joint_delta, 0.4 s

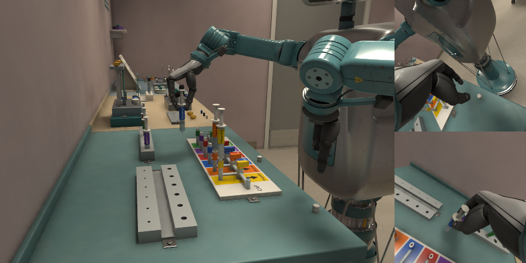R joints 112 37 -94 115 64 -67 85, 529 -59 168, 1 26 -97, 100 9 4, 3, tips 16 34 124, 19 58 126, 7 45 63. L joints 92 90 -79 136 126 -78 -72, 268 273 113, 0 0 -100, 41 91 0, 16, tips 15 -25 125, 16 -69 125, 6 -43 74. Torso joints 251. Base. Camera 573 833 335, -10 -96 -26, -99 10 0

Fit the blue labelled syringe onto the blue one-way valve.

R521420520593479411659497t503525490i502474488m500500500 L500499500500500500501501t500500500i500501499m500500500 B500500500
